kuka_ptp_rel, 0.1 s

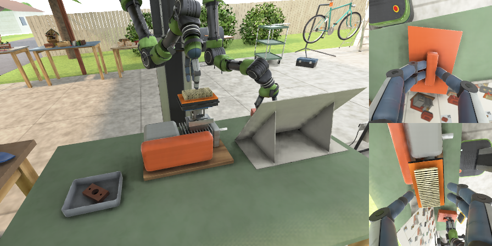R joints -27 25 105 -17 -93 -159, 577 -1 313, -1 0 -100, -100 0 1, 65, tips 0 -42 145, 12 40 146, -12 40 146. L joints 15 1 95 -35 -77 -117, 472 392 71, 0 -1 -100, 23 97 -1, 14, tips 0 17 144, 12 -14 146, -12 -14 146. Torso joints 672. Base. Camera 1223 -143 532, -85 13 -52, 18 98 -6

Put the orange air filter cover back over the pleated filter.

R: PTP_REL {A1 1.84, A2 -0.87, A3 2.65, A4 -0.30, A5 -1.74, A6 -0.26}
R: GRIP(65.8)
L: PTP_REL {A1 -0.48, A2 0.24, A3 3.40, A4 0.27, A5 -2.95, A6 -2.07}
L: GRIP(0.0)
